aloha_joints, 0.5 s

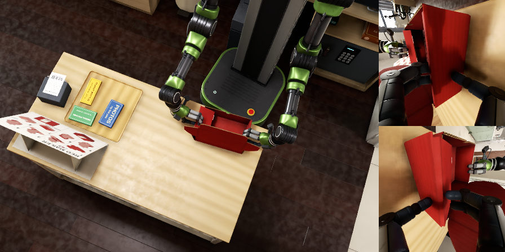R joints -5 23 58 18 -78 -99, 581 -24 841, -10 84 -54, -17 52 84, 26, tips 0 -25 129, 12 14 128, -12 21 130. L joints 17 6 77 18 -80 -100, 524 194 820, 21 -82 -53, -1 54 -84, 27, tips 0 24 129, 12 -19 132, -12 -21 130. Torso joints 703. Base. Camera 1128 228 2548, -28 -16 -95, -52 85 1
[0.289, 0.107, 1.351, 0.321, -1.396, -1.742, 0.22, 0.000, 0.024, 0.129, 0.012, -0.019, 0.132, -0.012, -0.021, 0.130, -0.090, 0.395, 1.016, 0.315, -1.355, -1.732, 0.20, 0.000, -0.025, 0.129, 0.012, 0.014, 0.128, -0.012, 0.021, 0.130, 0.703, 0.000, 0.000, 0.000]

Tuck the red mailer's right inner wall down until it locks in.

[0.291, 0.108, 1.338, 0.331, -1.387, -1.754, 0.10, 0.000, 0.024, 0.130, 0.012, -0.010, 0.125, -0.012, -0.022, 0.130, -0.106, 0.405, 0.970, 0.295, -1.309, -1.726, 0.21, 0.000, -0.022, 0.129, 0.012, 0.022, 0.129, -0.012, 0.023, 0.130, 0.703, 0.000, 0.000, 0.000]
